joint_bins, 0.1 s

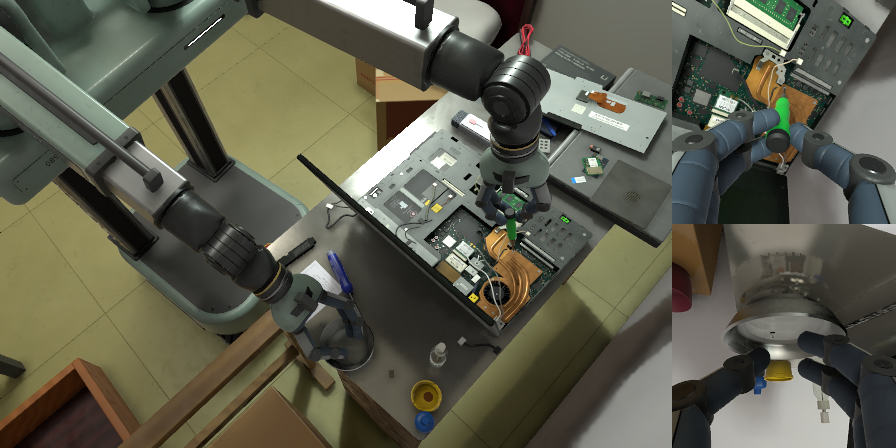R joints -3 69 73 9 -24 -103, 681 -124 36, 70 10 -71, -15 99 -1, 20, tips 0 -19 146, 12 18 147, -12 18 147. L joints 0 89 268 0 -77 -163, 791 172 138, 22 0 -98, 93 29 21, 6, tips 0 11 145, 12 -11 146, -12 -13 146. Torso joints 636. Camera 864 -259 828, -36 32 -87, 78 62 -10

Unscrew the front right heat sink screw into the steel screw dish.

128 128 128 128 128 128 41 128 128 128 128 128 128 128 128 128 128 128 130 127 128 163 0 128 128 128 128 128 128 128 128 128 128
